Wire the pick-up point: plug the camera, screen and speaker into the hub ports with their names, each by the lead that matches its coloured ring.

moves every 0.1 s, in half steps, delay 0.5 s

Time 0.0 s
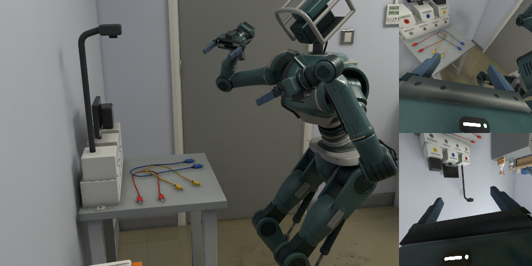C517 R514546657442536427581513442110e528586739 L550569560441550563572497570110e618608516

hold
R500496500 L500496500
R500486500e500486500 L500486500e500486500
R500472500e502472501 L500472500e499472502
R500460500e502460501 L500460500e499462502
R500452500e498452499 L500452500e499452497
R500448500e495448496 L500448500e500446494
R500452500e497454497 L500452500e500452496
R500460500e500458500 L500458500e500458500
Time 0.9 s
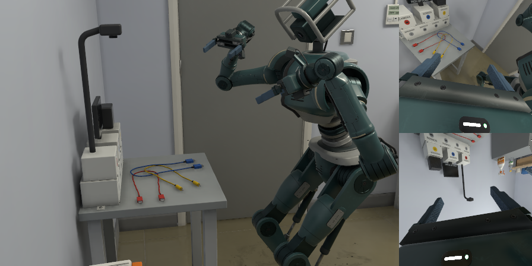C517 R513544657442536427581513442110e528585739 L550567560441550563572497570110e618606516

R500462500e502460501 L500462500e499462502
R500462500e502460501 L500462500e499462502
R500458500e500458500 L500458500e500458500
R500456500e500458500 L500458500e500456500
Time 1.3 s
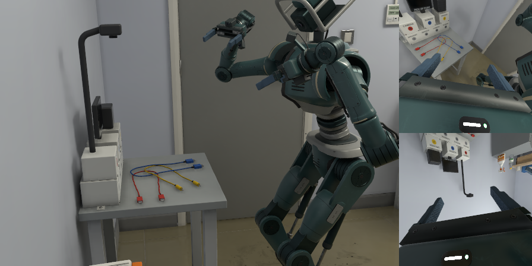C517 R513533657442536427581513442110e527574739 L550556560441550563572497570110e618596515

R500456500e500456500 L500458500e500458500
R500460500e500460500 L500460500e500460500
R500462500e500462500 L500462500e500462500
R500470500e504470502 L500470500e500470504
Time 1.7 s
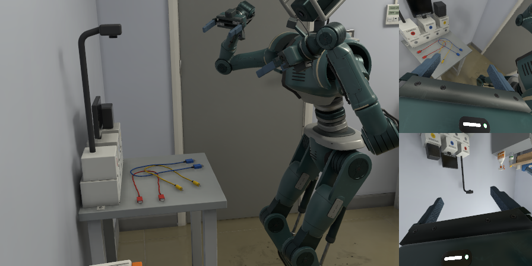C517 R513524657442536427581513442110e527565739 L550547560441550563572497570110e618587515

R500482500e507480505 L500482500e501482509
hold
R500500500
hold
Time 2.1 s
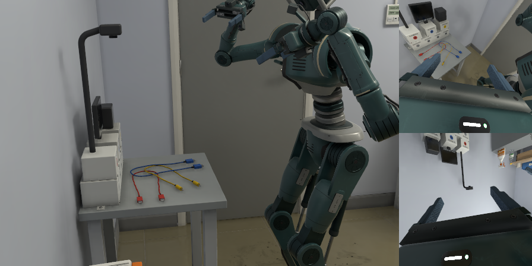C517 R513515657442536427581513442110e527556739 L550538560441550563572497570110e618577515

hold
L500498500
hold
R503500497500498500500
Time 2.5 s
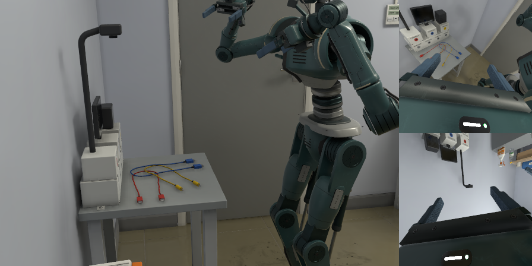C517 R514512657442536427581513442110e528551740 L550535560441550563572497570110e618573516

R509500489499492497500
R515502480497486497500e500502496
R519502473493482495500e504504502
R529502466492476493500e501506498
R537500461491470490500e500506496
R545496458487466488500e500510496
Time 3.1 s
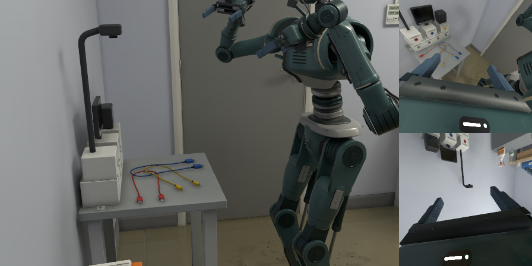C517 R514512657442536427581513443110e528552740 L550535560441550563572497570110e618573516

R555492455483462484500e500514494
R560486458478460480500e501514492
R565476462475456477500e500516494
R565466468470456473500e501518492
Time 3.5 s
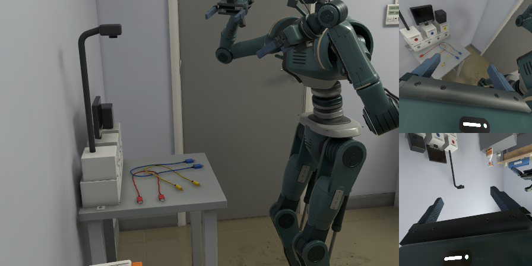C517 R518512651455535418589508454110e528553739 L550535560441550563572497570110e618573516

R562454475466456467500e501520492
R556442484461458463500e502522490
R543432494457462457500e502524490
R524422505454466449500e504524491
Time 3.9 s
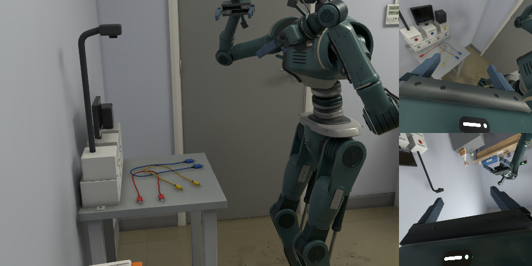C517 R530510641483527405598492480110e528555738 L550535560441550563572497570110e618573516

R497416514452470442500e505526489
R468418520453478435500e505526487
R437428522455484430500e506528490
R407442523458490423500e506526490
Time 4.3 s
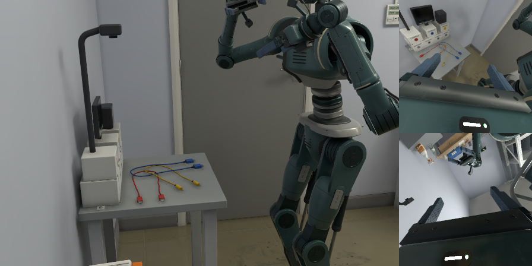C517 R543501636519502402593468517110e528559736 L550535560441550563572497570110e618573516

R380464520464498418500e507526488
R360494514472502415500
R346528507478506411500e509526489
R342566496486510408500e509528489
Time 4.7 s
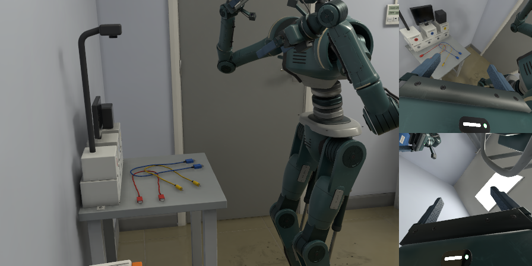C517 R543483638530458414567445550110e529564734 L550535560441550563572497570110e618573516

R346604485497514406500e509526489
R362636478507514408500e511524489
R386664473515510409500e513524490
R413686471521508411500e512522492
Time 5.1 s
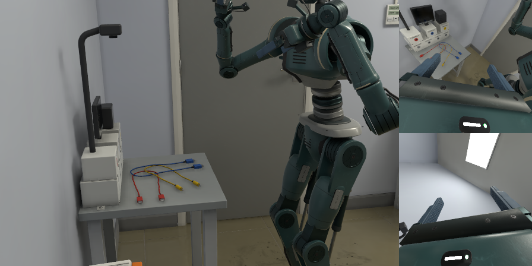C517 R518476642496428431526432569110e530570731 L550535560441550563572497570110e618573516

R447694472526506415500e510520491
R477700476532502420500e510520491
R508694480535498424500e510518491
R534684486538494429500e510516491
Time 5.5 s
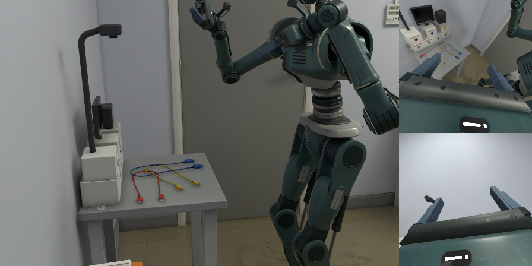C517 R485497640444447436484432571110e532576729 L550535560441550563572497570110e618573516

R553670491538490433500e510516491
R567652499536488439500e509516493
R575630507534486447500e509514495
R580610511532482453500e507512494
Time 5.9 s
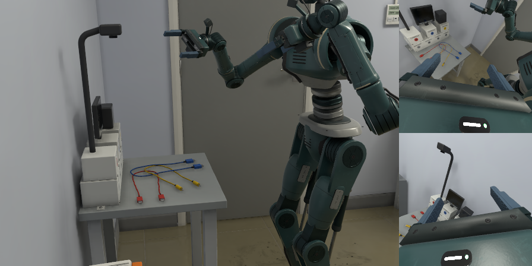C517 R473540634425505435445442560110e535581727 L550535560441550563572497570110e618573516

R579590513529482456500e507510494
R571570516526484463500e507508494
R565556516522486468500e507508494
R557544514517486474500e504508495
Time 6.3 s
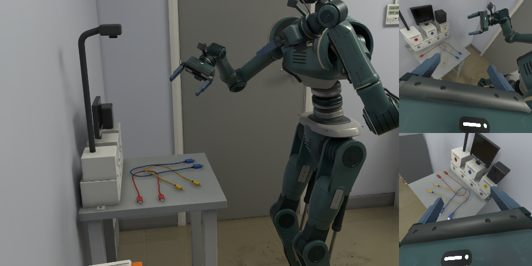C517 R484577632445557439417464542110e538585725 L550535560441550563572497570110e618573516

R542532513514488482500e503506497
R530520510510492487500
R517510507506496491500
R507506503
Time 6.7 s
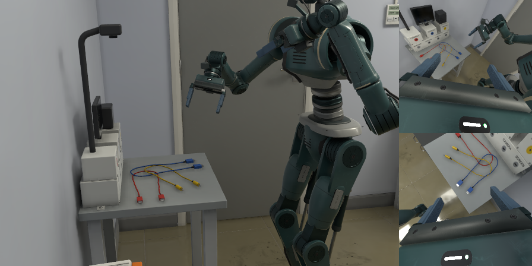C517 R501597635475583449404486524110e540587724 L550535560441550563572497570110e618573516

hold
hold
hold
B501502500
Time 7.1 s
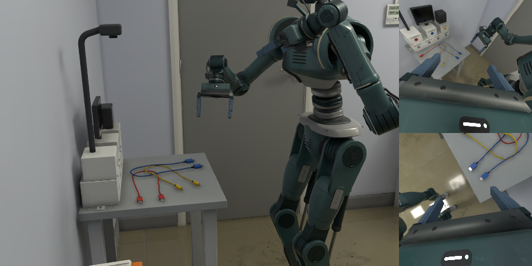C517 R511605638492590457401498515110e541589724 L550535560441550563572497570110e618573516

B505506499
B509511499
B513516498
R498500499 B516521498
B519526498
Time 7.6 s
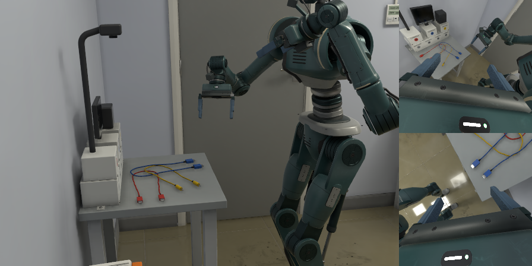C517 R512605638494591458401500514110e541589724 L550535560441550563572497570110e618573516

B521529497
B524531496
B526533496
B527535497
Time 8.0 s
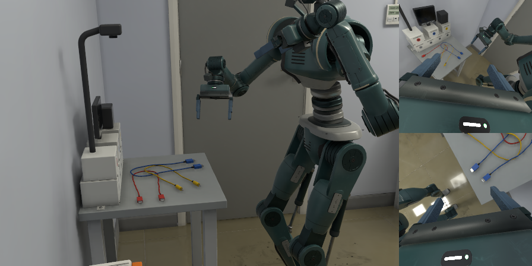C517 R509605633494591458401500515110e539589719 L548535555441550563572497569110e615573511

B528536497
B528537496
B527536496
B526535497
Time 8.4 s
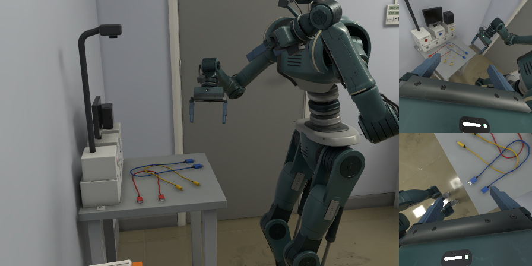C517 R503605620493591458401500515110e533589706 L541535542442550564572497569110e607573497

B525532497
B523529497
B520526497
B517523498
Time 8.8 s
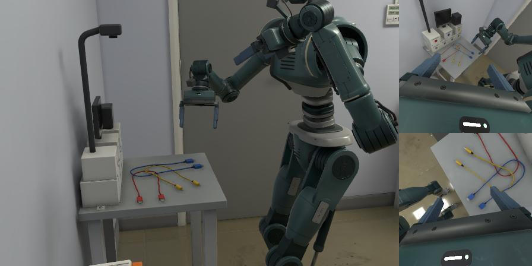C517 R494605604493591458401500517110e525588689 L531535525442550564573497568110e597573479

B514519498
B511514498
B507508499
hold
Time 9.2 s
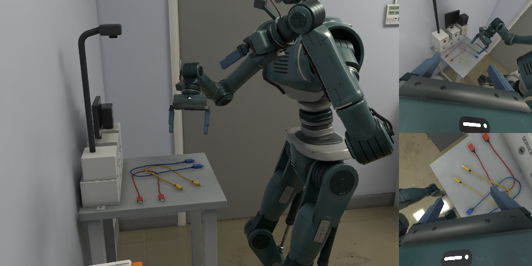C517 R485605588492591458402500517110e518589673 L522535509443550565574497567110e587573463

hold
hold
hold
hold
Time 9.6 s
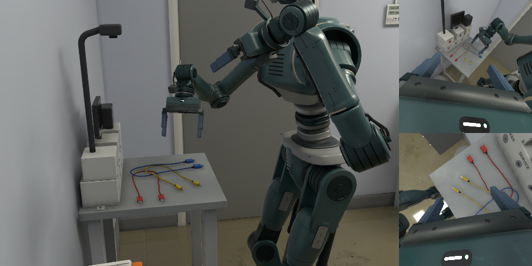C517 R480605579492591459402500518110e513589664 L516535500444550565574497567110e582573454

R492506493500500500460
R483516483500500500460
R468530465500500500460
R454540450500500500462
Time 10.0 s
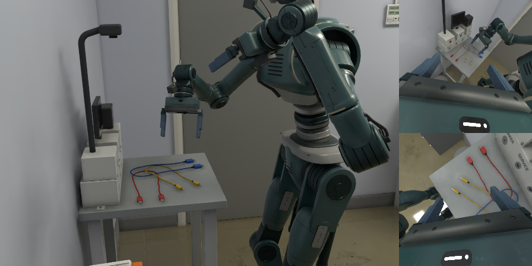C517 R480605579492591458402500518110e513589663 L516535500444550565574497567110e581573453

R446546442500502500500
R443550439
R441554438
R443552439
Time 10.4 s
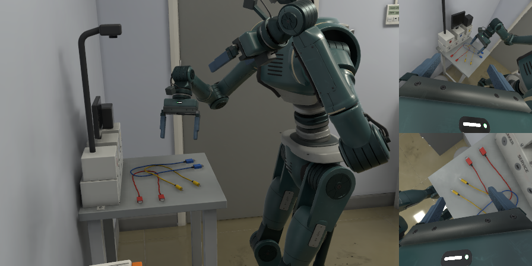C517 R478607577492591458402500518097e512589662 L516535500443550565574497567110e581573453

R444552442
R449550446500502500500
R463550455
R478546467
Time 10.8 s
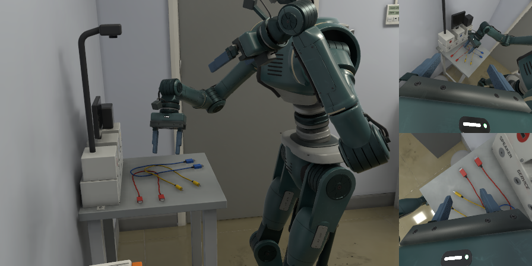C517 R467617565492591459402500519061e508590650 L516535499443550565574497567110e581573453

R489538477
R495528485
R498516493
hold
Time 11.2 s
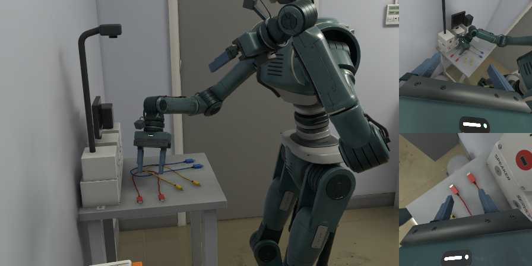C517 R455628553492591459402500519059e504588635 L516535499443550565574497567110e581573453

hold
hold
R501502498
R499506496500498500500
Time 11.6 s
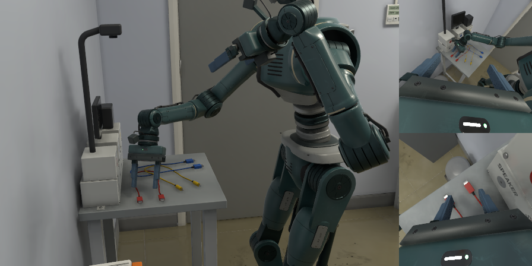C517 R452637547492591459402500519059e504588628 L516535499443550565574497567110e581573453

R498508495500496500500
R498508495
R498510493497496501500
R498510495
R498510495500496500500
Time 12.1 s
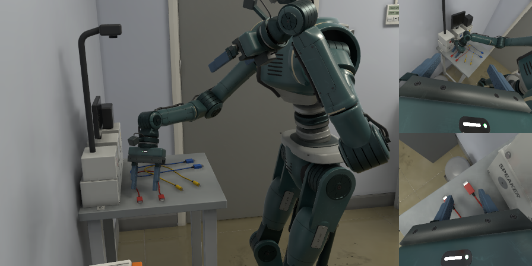C517 R452638546492591459402500519059e504588628 L516535499444550565574497567110e581573453

R498508493500496500500
R498508493
R499510496
R499512496
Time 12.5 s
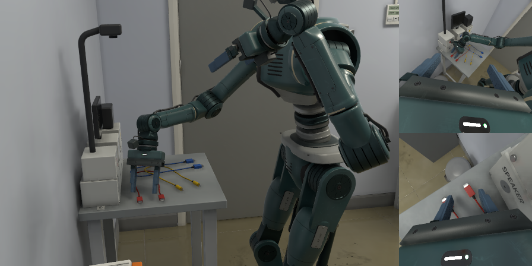C517 R452640545493590458401500516059e504588626 L516535499443550565574497567110e581573453

R499512496
R499510496
R499510496
R499510496
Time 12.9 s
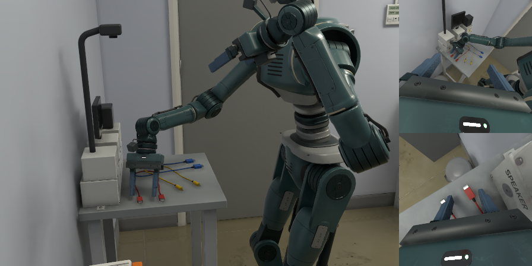C517 R451642544494590458401500514059e504588624 L516535499443550565574497567110e581573453

R500500500
hold
hold
hold
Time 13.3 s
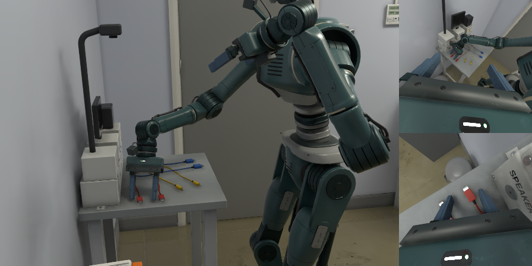C517 R451644543494590458401500514059e505588623 L516535499444550565574497567110e581573453

hold
hold
R500500500500500500460
R500500500500500500460
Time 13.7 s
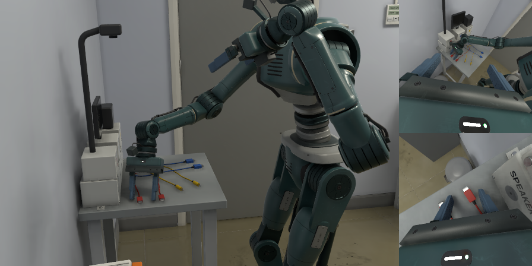C517 R451644543494590458401500514059e505588622 L516535499444550565574497567110e581573453

R500500500500500500460
R500500500500500500460
R500500500500500500464
hold
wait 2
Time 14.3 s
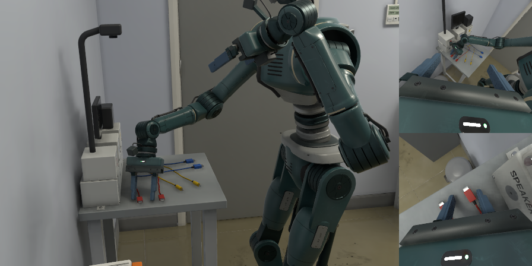C517 R451644543494590458401500514045e505588622 L516535499444550565574497567110e581573453

hold
hold
R500486500500504500500
R499472504500508500500
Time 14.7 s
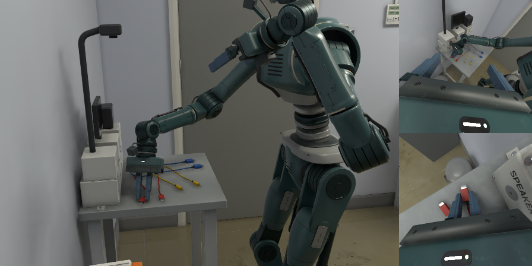C517 R451644543494590458401500514016e505588622 L516535499443550565574497567110e581573453

R496458516498518499500
R494454530498528499500
R491462542498532499500
R491472550500534500500
R490482556500536500500
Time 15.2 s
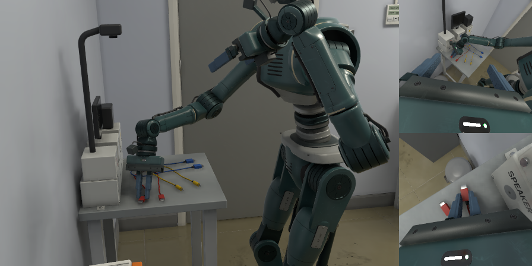C517 R451642543493590458401500516016e505588623 L516535499444550565574497567110e581573453

R490484558500536500500
R489488560500534500500
R490492558500534500500
R489496560500534500500
